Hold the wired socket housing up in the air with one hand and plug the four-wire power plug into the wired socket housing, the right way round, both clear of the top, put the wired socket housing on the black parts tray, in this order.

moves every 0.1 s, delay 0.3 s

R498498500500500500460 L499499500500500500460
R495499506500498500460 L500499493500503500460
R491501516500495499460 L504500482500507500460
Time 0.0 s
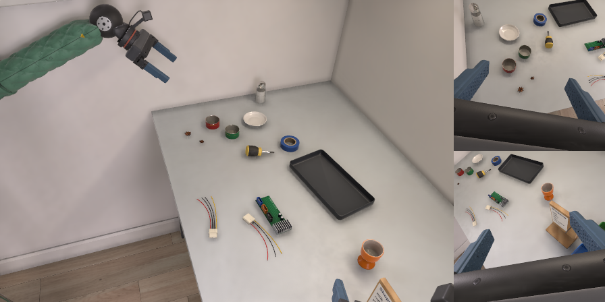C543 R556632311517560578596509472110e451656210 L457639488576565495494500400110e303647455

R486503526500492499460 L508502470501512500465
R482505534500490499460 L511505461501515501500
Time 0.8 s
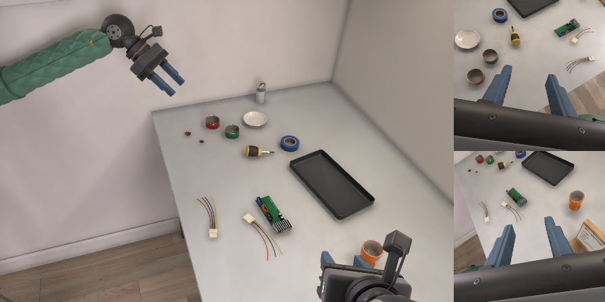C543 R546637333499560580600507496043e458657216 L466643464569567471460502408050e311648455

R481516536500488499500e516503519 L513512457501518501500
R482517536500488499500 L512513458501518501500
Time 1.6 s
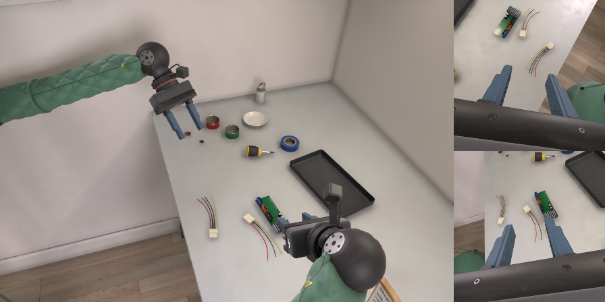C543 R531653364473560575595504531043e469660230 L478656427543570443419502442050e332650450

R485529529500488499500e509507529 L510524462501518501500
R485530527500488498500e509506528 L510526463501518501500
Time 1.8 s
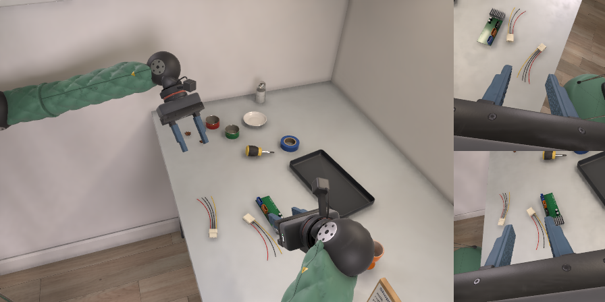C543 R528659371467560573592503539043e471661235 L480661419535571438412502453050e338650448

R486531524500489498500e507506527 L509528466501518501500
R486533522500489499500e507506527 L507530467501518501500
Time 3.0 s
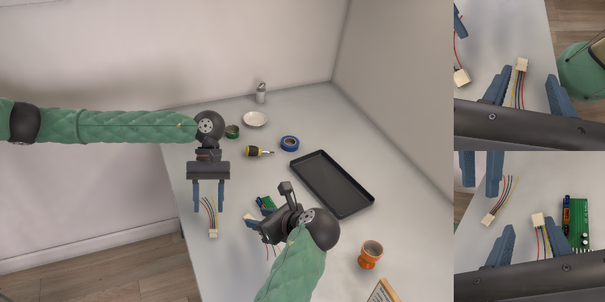C543 R517687389449561560576500565043e474666253 L488687393501572431400500498050e360651437

hold
R498497500 L498497500
R498496500
hold
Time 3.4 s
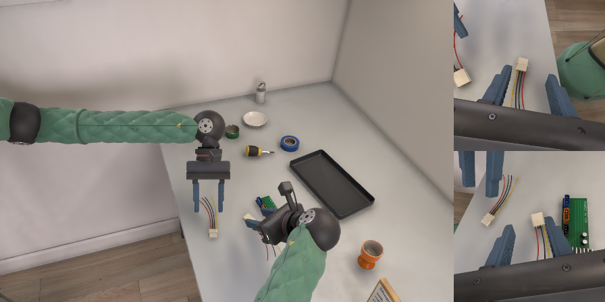C543 R518687389449561560576500565043e474666252 L488687393501572431400500498050e360651437

L498498499
hold
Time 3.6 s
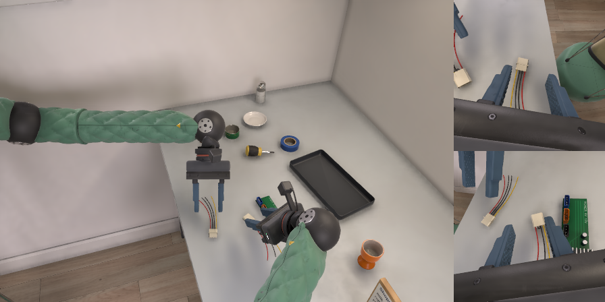C543 R517687389449561560576500565043e475666252 L488687393501572431400500498050e360651437

R498500501 L499500498
R495509511500499500500 L503509490
R492519520500498500500 L507518482501501500500
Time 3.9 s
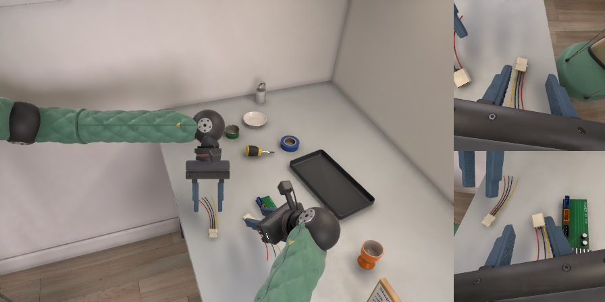C543 R517687389449561560576500565043e475666252 L488687393501572431400500498050e360651437

R492523520 L507523482
R495520513500499499500e496507519 L504520489
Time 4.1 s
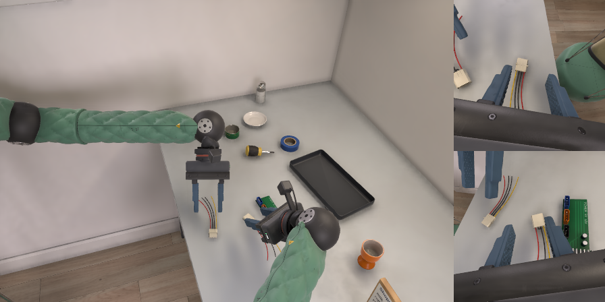C543 R517688391448561560576500565043e474666254 L488688392502572431400500498050e361651436

R496515507 L500515493
R497508503 L499509496
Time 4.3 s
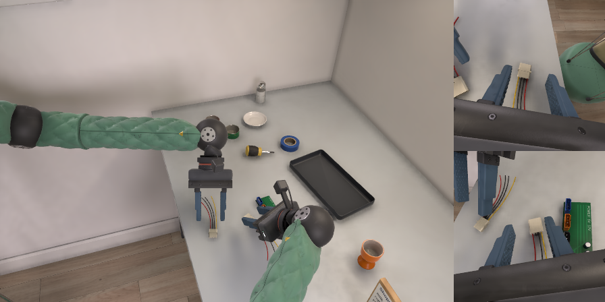C543 R515693396447561559575500567043e474667258 L490693388501573431400500499050e363652433

R498504500 L499504499
L499501500
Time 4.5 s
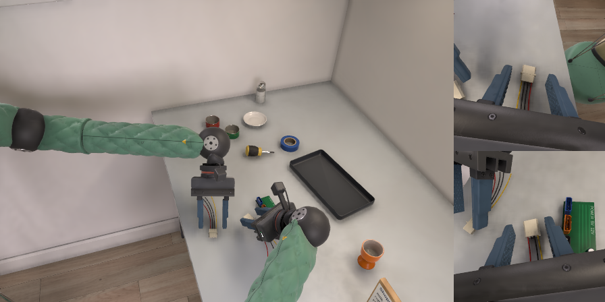C543 R515697397447562558574500567043e473669260 L491697386500573431400500499050e364653431

hold
R500499500
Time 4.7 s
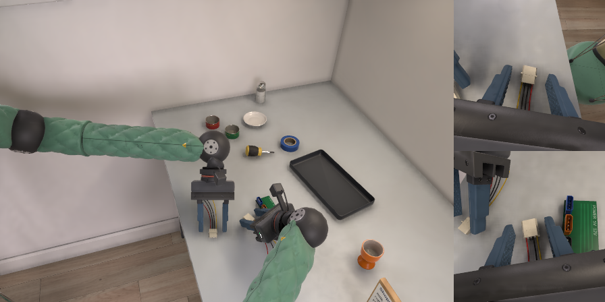C543 R514699397447562558574500567043e472669260 L491699386501573431400500499050e364653431

hold
hold
R499499500500500500460 L499499500500500500460
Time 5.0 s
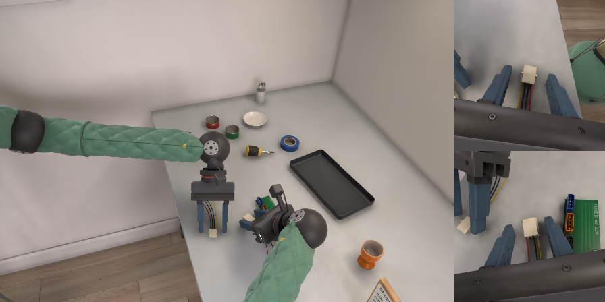C543 R514699397447562558574500567044e472669260 L491699386501573431400500499050e364653431

R499499500500500500460 L499499500500500500460e506501495
R499499500500500500460 L499499500500500500460
L499499500500500500460
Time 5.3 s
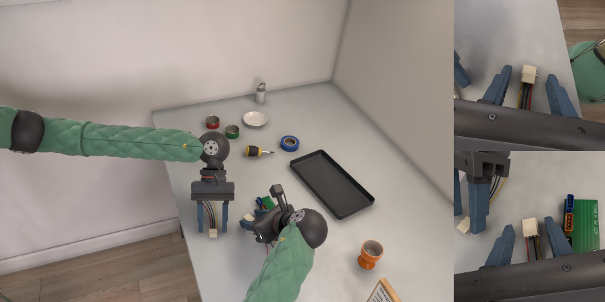C543 R515699397447562559574500567043e472669260 L491699386501573431400500499050e364653431

L498499500500500500473
hold
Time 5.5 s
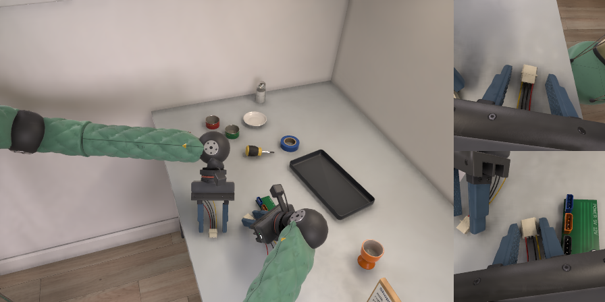C543 R515699398447561559574500567022e472669261 L491699386501573431400500499037e364654430

R498497499 L498497500
R498491499 L499487501
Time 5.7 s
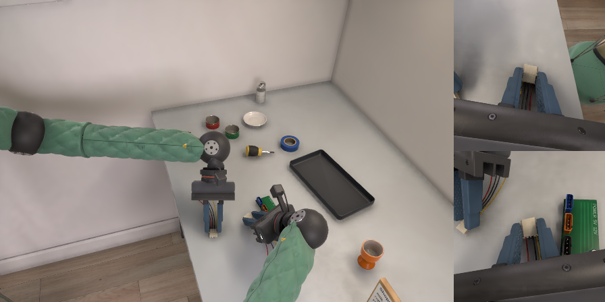C543 R515699398447561559574500567022e472669261 L491699386501573431400500499020e364654430

R499481498 L501476503500498500500
R499470495500505500500 L504465509500491500500
R498464491500510500500e494500487 L507461514500485500500
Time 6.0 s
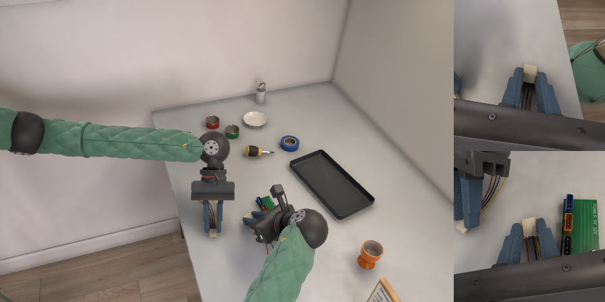C543 R515699397447561559574500567022e473669260 L491699386501573431400500499020e364654431

R495463485500512500500e489501482 L512463521500481499500
R494466482501512500500e488500479 L517470525500481499500
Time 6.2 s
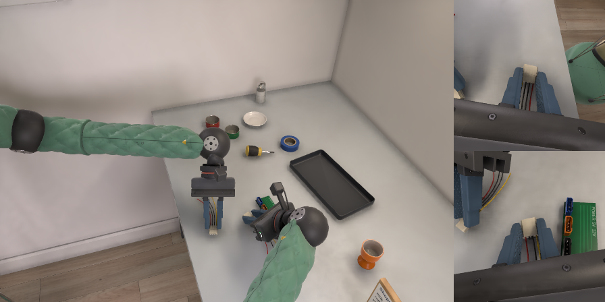C543 R515694397448562559575500566022e473668258 L491693387502573432400500496020e363652433

R492473483501511500500e488500480 L521477524499483500500
R489481488500508500500e488502486 L522485517500486500500
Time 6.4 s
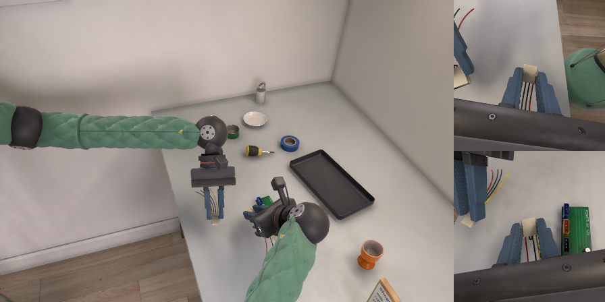C543 R514686395453562563580500560022e471668253 L493685391511573433401500484020e360652435

R490490496500504500500 L518492507500492500500
R492495503 L512495498
